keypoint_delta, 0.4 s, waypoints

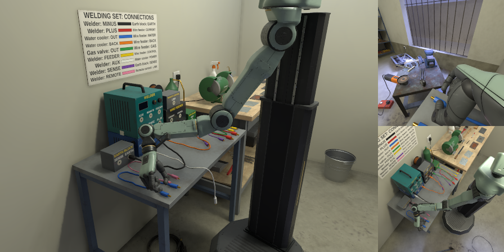R -106 642 916, 50 85 -19, -36 0 -93, 16, tips 22 32 129, 23 81 131, 8 52 90, -13 48 80. Base. Camera 1480, 0 37 93, 100 0 0

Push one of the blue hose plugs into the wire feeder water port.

R500529500501500504498500496t500500500i500500500m500500500r500500500 B500500500
